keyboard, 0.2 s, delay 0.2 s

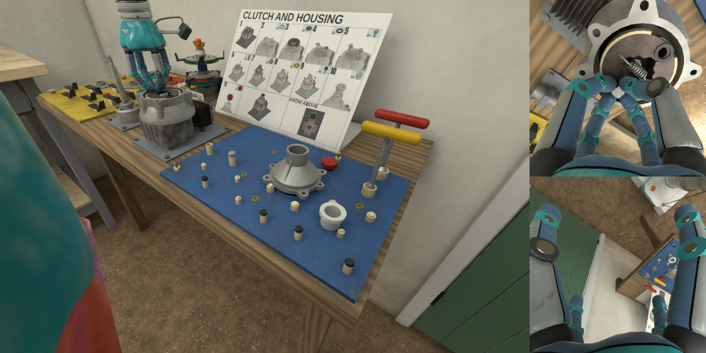R 394 -212 -61, 0 100 0, -68 0 73, 126, tips 0 -73 123, 72 0 123, 0 72 123, -72 0 123. L -251 158 549, -1 100 1, 78 1 -62, 10, tips 0 12 123, 11 0 123, 0 -12 124, -12 0 123. Base. Head 47 37. Camera 1089, 0 61 79, 100 0 0

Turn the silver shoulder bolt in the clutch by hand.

L> e22 x10
